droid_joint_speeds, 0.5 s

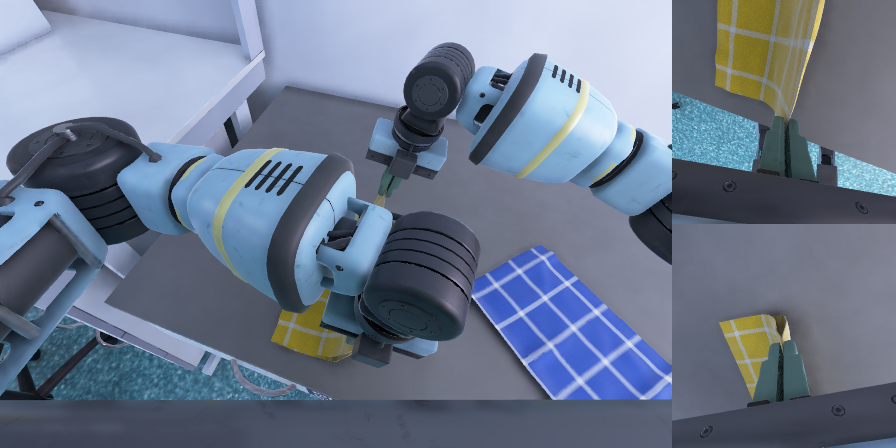R joints 104 26 -74 89 79 -89 74, 564 -92 864, 5 17 -98, -25 -95 -18, 2. L joints 111 1 -91 116 84 -103 100, 305 -28 862, 5 17 -98, -26 -95 -18, 2. Torso joints 374. Base. Head 0 54. Camera 199 0 1265, 58 0 -81, 0 -100 0

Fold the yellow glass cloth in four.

[-0.18, 0.22, 0.04, 0.13, -0.03, 0.19, -0.11, 1.00, -0.08, -0.25, -0.16, -0.26, -0.10, 0.00, 0.01, 1.00, 0.000, 0.000, 0.000, 0.000, 0.00, 0.00]
